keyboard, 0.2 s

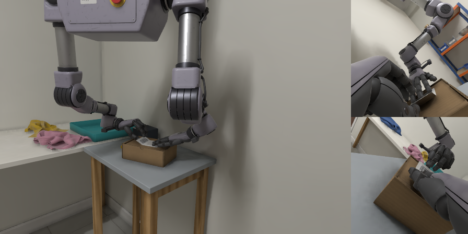R -1 356 913, -21 97 15, -89 -25 38, 29, tips 55 104 74, 30 143 98, 5 154 102, -20 144 99, -44 122 86. L -151 294 987, 70 64 -31, -59 77 26, 19, tips 15 -31 124, 22 -65 125, 5 -65 125, -11 -40 66, -27 -38 59. Base. Camera 391, 1 19 98, 100 -4 0

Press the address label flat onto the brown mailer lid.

R> x15 L> f2 z8
